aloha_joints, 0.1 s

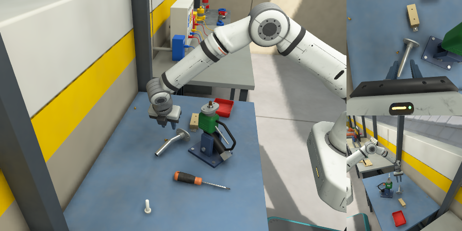R joints -7 53 80 -32 57 120, 689 -16 130, -2 -45 -89, -100 5 0, 32. Torso joints 511. Base. Camera 448 816 744, 22 -81 -55, -97 -26 0
[-0.130, 0.923, 1.391, -0.552, 0.993, 2.096, 0.29, 0.511, 0.000, 0.000, 0.000]

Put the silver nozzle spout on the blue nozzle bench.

[-0.145, 1.083, 1.158, -0.545, 1.260, 2.340, 0.32, 0.511, 0.000, 0.000, 0.000]
